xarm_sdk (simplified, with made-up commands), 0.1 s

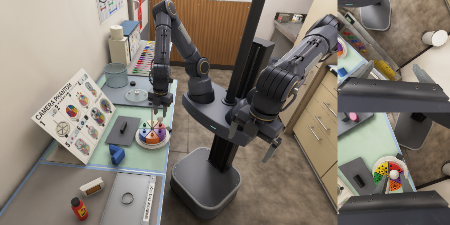R 392 -119 145, 0 0 -100, -43 90 0, 37. L 397 323 307, 0 0 -100, 0 100 0, 110. Base. Camera 854 459 758, -52 -58 -63, -76 64 4
right.set_servo_cartesian([392.2, -118.9, 145.3, -179.8, 0.1, -154.7])
right.set_gripper_position(284)
left.set_servo_cartesian([396.9, 323.5, 307.3, 180.0, -0.1, 180.0])
left.set_gripper_position(850)
base.move(0.0, 0.0, 0.0)

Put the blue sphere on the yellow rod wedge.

right.set_servo_cartesian([382.6, -133.1, 163.8, -179.8, 0.1, -161.2])
right.set_gripper_position(338)
left.set_servo_cartesian([396.7, 323.5, 307.2, 180.0, 0.0, 180.0])
base.move(-0.1, 0.0, 0.0)
